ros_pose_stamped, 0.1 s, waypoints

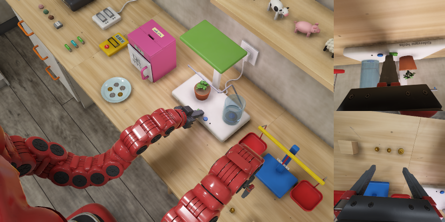R 645 -301 83, 0 1 -100, 0 100 1, 80. L 762 -13 49, 77 -1 -64, 1 100 0, 0. Camera 303 -429 1152, 29 40 -87, 76 -65 -4
right_pose: {position: {x: 0.6447, y: -0.3006, z: 0.0830}, orientation: {x: 0.002, y: 1.000, z: 0.005, w: 0.001}}
right_gripper: {position: 0.0800}
left_pose: {position: {x: 0.7618, y: -0.0132, z: 0.0489}, orientation: {x: 0.002, y: 0.906, z: -0.002, w: 0.423}}
left_gripper: {position: 0.0000}

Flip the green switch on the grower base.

right_pose: {position: {x: 0.6446, y: -0.3003, z: 0.0831}, orientation: {x: 0.002, y: 1.000, z: 0.004, w: 0.002}}
left_pose: {position: {x: 0.7613, y: -0.0130, z: 0.0467}, orientation: {x: 0.002, y: 0.906, z: -0.002, w: 0.423}}
left_gripper: {position: 0.0005}
